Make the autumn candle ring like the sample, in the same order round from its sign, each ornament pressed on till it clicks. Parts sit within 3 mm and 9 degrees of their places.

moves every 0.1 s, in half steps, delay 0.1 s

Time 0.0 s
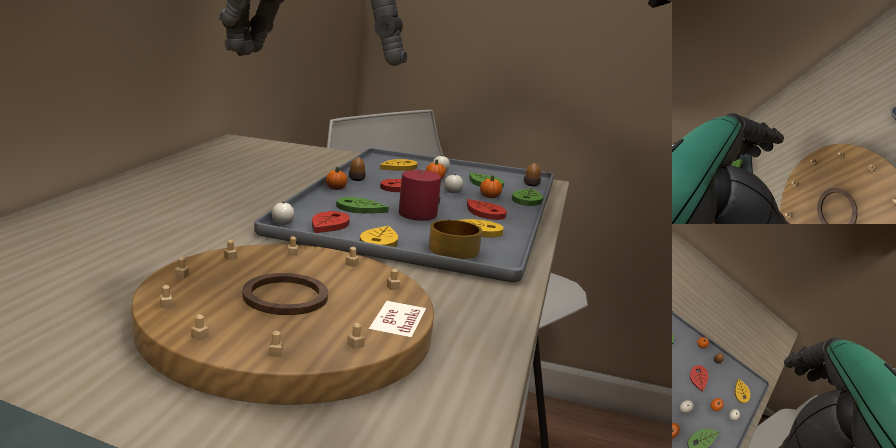C519 R566488505501600499405501531096t515488623i521606624m504606625r487607622l472604602e653492516 L503514394500600500595500469096t515512623i521394624m504394625r487393622l472396602e550505315

hold
L506500489
L513500475
L526500451
L537498426
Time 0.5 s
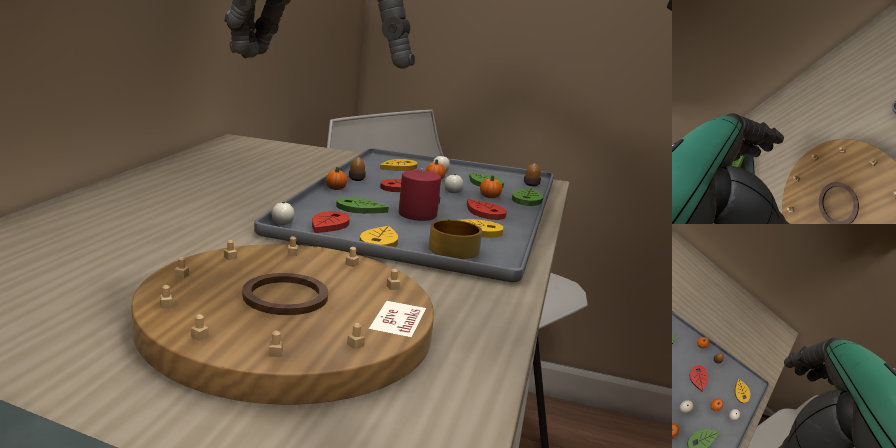C519 R566488505501600499405501531096t515488623i521606624m504606625r487607622l472604602e653492516 L504514391500600500595500469096t515512623i521394624m504394625r487393622l472396602e551506312

L544498408
L548498402
R502498499 L549500404
L548500406
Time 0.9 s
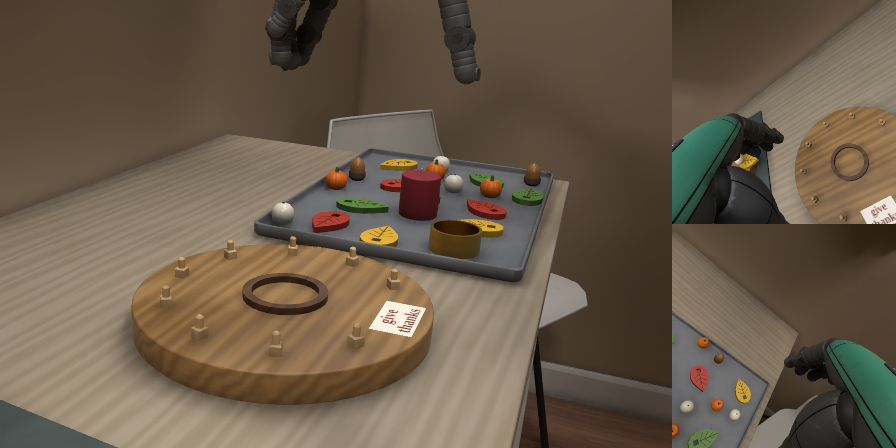C519 R566488505501600499405501531096t515488623i521606624m504606625r487607622l472604602e653492516 L514514372500600500595500469096t515512623i521394624m504394625r487393622l472396602e561505295

L540500423
L530498445
L517498468
L505500487
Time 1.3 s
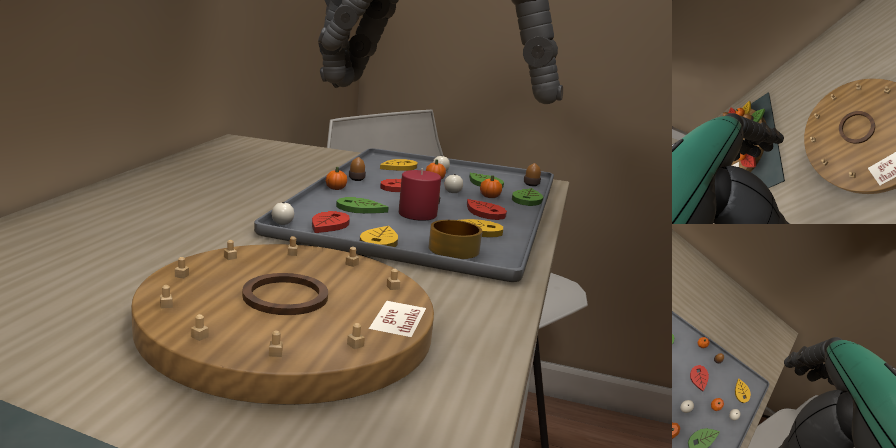C519 R567488505501600499405501531096t515488623i521606624m504606625r487607622l472604602e653492516 L521514357500600500595500469096t515512623i521394624m504394625r487393622l472396602e576498278

hold
hold
hold
B503502503
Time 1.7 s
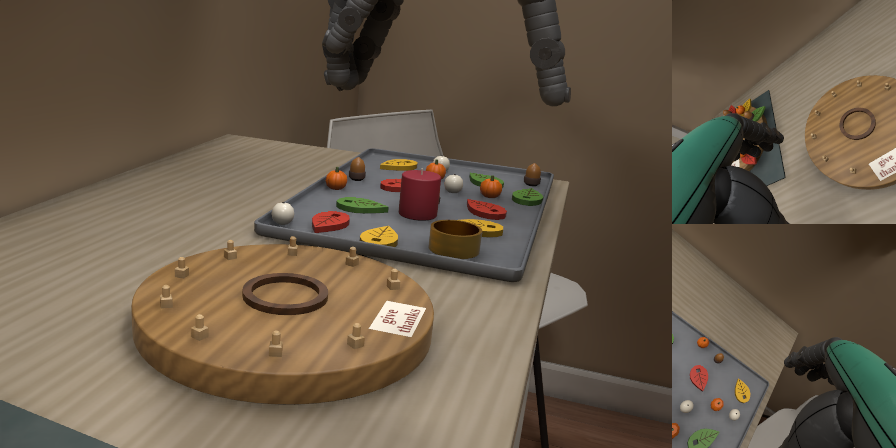C519 R566488505501600499405501531096t515488623i521606624m504606625r487607622l472604602e653492516 L522514356500600500595500469096t515512623i521394624m504394625r487393622l472396602e579496276

B509506512
B518512523
B526518533
B532523540
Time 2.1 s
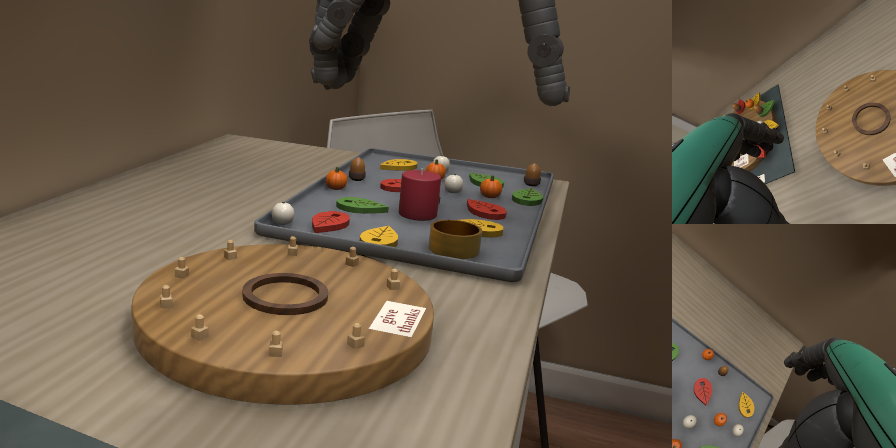C519 R556488500500600499404500526096t515488623i521606624m504606625r487607622l472604602e644492515 L518513349500600500596500474096t515512623i521394624m504394625r487393622l472396602e578496272

B535525545
B534525545
B531522541
B526518533
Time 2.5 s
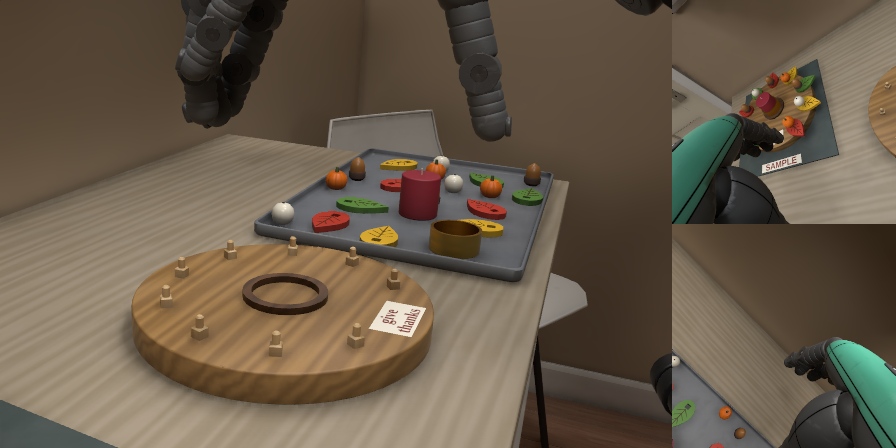C519 R523488480501600500401501513096t515488623i521606624m504606625r487607622l472604602e611492507 L506514326501600500599499486096t515512623i521394624m504394625r487393622l472396602e576496259

B519513524
B510507513
hold
hold
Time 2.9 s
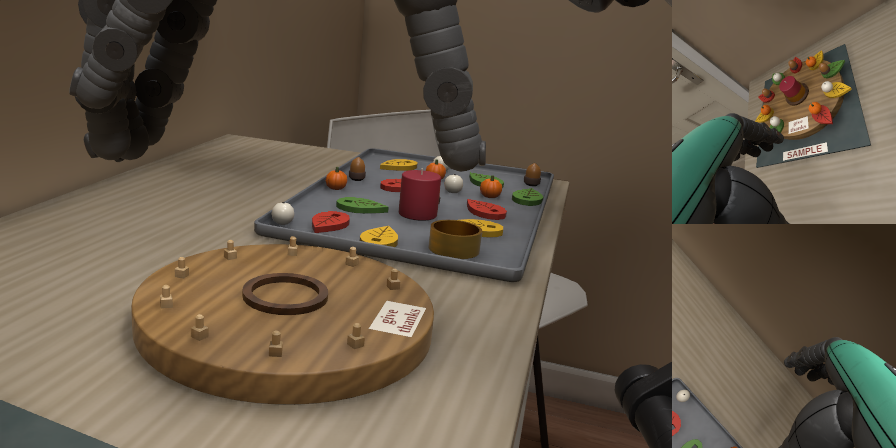C519 R510488469501600500400501507096t515488623i521606624m504606625r487607622l472604602e592492501 L501515315501600501600499492096t515512623i521394624m504394625r487393622l472396602e576496251

hold
hold
hold
hold
